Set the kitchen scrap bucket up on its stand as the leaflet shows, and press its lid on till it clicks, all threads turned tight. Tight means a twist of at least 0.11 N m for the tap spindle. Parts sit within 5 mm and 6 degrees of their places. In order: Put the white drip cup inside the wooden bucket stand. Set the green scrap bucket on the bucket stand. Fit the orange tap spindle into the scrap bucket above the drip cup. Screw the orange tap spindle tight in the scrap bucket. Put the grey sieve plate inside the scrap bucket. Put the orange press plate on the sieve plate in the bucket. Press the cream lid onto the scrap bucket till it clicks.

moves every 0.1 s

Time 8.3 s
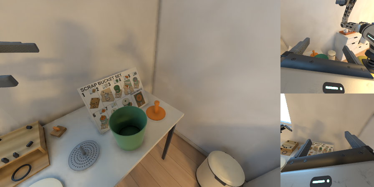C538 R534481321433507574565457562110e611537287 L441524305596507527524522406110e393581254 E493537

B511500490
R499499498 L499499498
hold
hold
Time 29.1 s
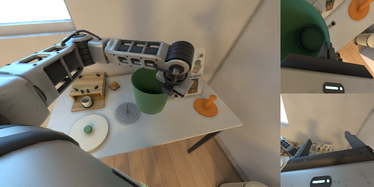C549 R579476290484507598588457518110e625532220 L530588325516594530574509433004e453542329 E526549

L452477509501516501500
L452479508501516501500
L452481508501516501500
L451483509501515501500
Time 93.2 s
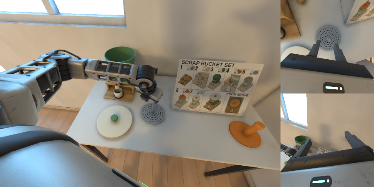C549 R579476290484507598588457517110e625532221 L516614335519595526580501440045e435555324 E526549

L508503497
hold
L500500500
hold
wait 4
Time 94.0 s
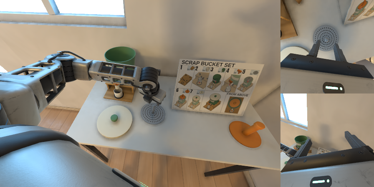C549 R579476290484507598588457518110e625532221 L519615333519595526580500440045e437556324 E526549

L501506501
L502514502
L502521503
L502524503
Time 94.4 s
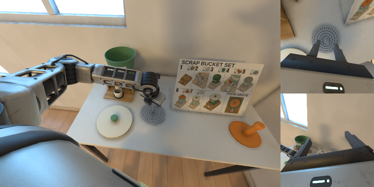C549 R579476290484507598588457518110e625532221 L520620334519595526580500440045e438558324 E526549

L502525504
L503523503
L502518502
L501513502
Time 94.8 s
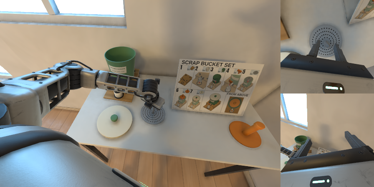C549 R579476290484507598588457518110e625532221 L521631336519595526580500440045e440563322 E526549

L500507501
hold
hold
L500500500500500500463
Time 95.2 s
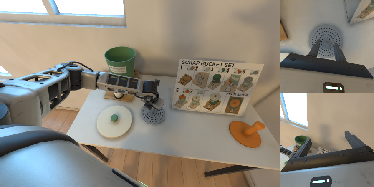C549 R579476290484507598588457518110e625532221 L521632336519595526580500440043e440563322 E526549

hold
hold
hold
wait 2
L500490500
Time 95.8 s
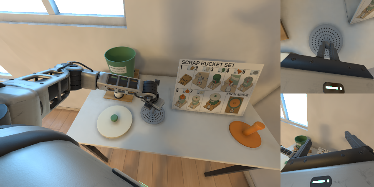C549 R579476290484507598588457518110e625532221 L521632336519595526580500440015e440563322 E526549

L499479501500499500500
L495466507500497500500
L490457514500496500500e489476507
L487452518500495500500
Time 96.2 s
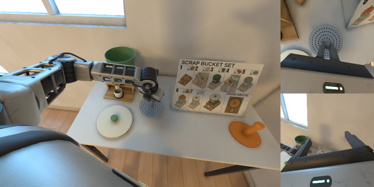C549 R579476290484507598588457518110e625533221 L518616340518595527583500444015e437557324 E526549

L485451520500495500500
L485450521500495500500
L486450521500495500500
L486450520500495500500
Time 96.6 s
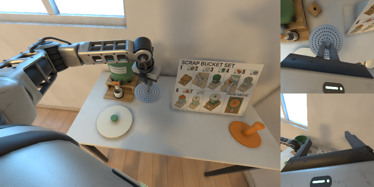C549 R579476290484507598588457518110e625533220 L512597348517595528586500449015e431547326 E526549

L485451520500494500500
L484452522500494500500
L483453524500495500500
L481455527500495501500
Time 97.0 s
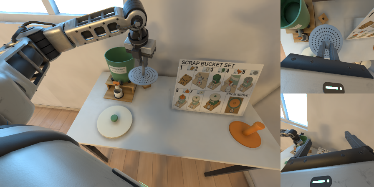C549 R579476290484507598588457518110e625533220 L504573359514595529590500457015e428538326 E526549

L478460530500494501500
L475468535500494500500
L471476540500495500500
L468486543501495500500
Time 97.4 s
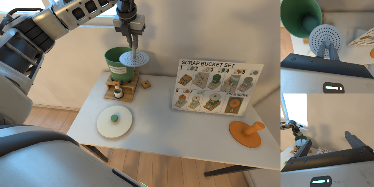C549 R579476290484507598588457517110e625533220 L493560375511595529594500465015e427532326 E526549

L468495544501494500500
L467503544501494500500
L467508544501495500500
L469514541501495500500
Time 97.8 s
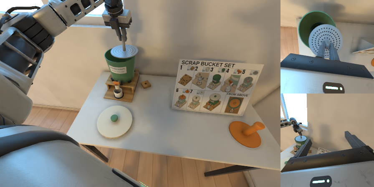C549 R579476290484507598588457517110e625533220 L478562394509595530596499473015e427531326 E526549

L473517536501495500500
L481517526501496501500
L489515515
L496509507
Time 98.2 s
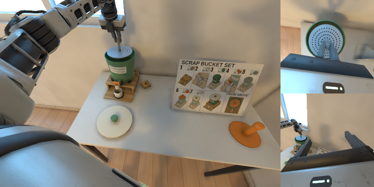C549 R579476290484507598588457517110e625533220 L471568404507595531597500477015e430532327 E526549

L499503502500500500500
hold
hold
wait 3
L501507500
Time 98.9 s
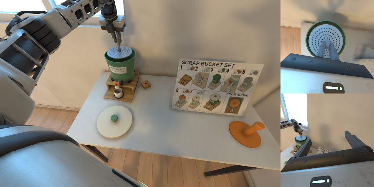C549 R579476290484507598588457518110e625533220 L471569404507595531597500477015e430533327 E526549

L502515500501500500500
L501521499
L500525499
L500529500
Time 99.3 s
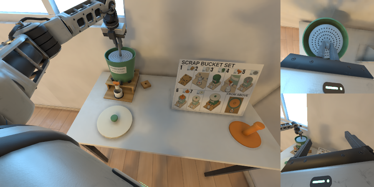C549 R579476290484507598588457518110e625533220 L471577404507594532597500477015e429537326 E526549

L500531500
L500531500
L500531500
L500531500
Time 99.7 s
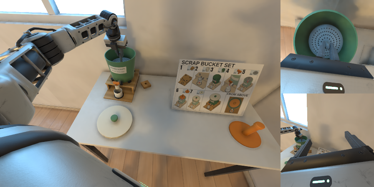C549 R579476290484507598588457518110e625533220 L471591404507594532597500477015e429542325 E526549

L500530500e501508499
L500525500
L501518499
L501513499
